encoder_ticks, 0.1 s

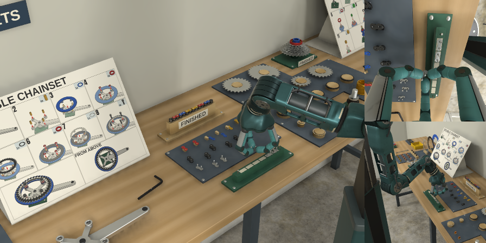R joints -72 -4 106 -33 -80 -124, 231 282 40, 0 0 -100, -96 -28 0, 12, tips 0 -14 136, 12 7 136, -12 7 136. Torso joints 823. Base. Camera -808 364 843, 82 9 -56, 9 -100 -3
1224,2006,3255,1672,1143,633,12,0,-14,136,12,7,136,-12,7,136,823,0,0,2048

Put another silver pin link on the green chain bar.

1259,1937,3322,1787,1260,409,8,0,-13,135,10,6,134,-10,6,134,823,0,0,2048
